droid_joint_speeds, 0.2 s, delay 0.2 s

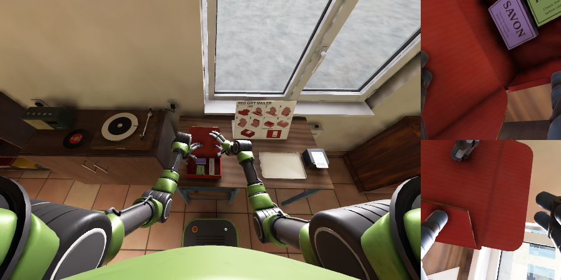R joints -9 3 87 18 -66 -40, 603 -28 223, 66 66 -35, 24 25 94, 96, tips 0 -57 145, 12 55 147, -12 55 147. L joints -10 12 72 -6 -94 -30, 563 111 122, 37 -31 -88, -66 57 -48, 126, tips 0 77 146, 12 -74 147, -12 -73 147. Torso joints 800. Base. Head 0 58. Camera 101 -2 1032, 53 0 -85, 0 -100 0

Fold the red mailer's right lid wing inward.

[0.00, 0.00, 0.00, 0.00, 0.00, 0.00, 0.25, 0.000, 0.000, 0.000, 0.000, 0.000, 0.000, 0.000, 0.000, 0.000, 0.00, 0.00, 0.00, 0.00, 0.00, 0.00, 0.00, 0.000, -0.005, 0.000, 0.000, 0.000, 0.000, 0.000, 0.000, 0.000, 0.000, 0.000, 0.000, 0.00, 0.00, 0.00]
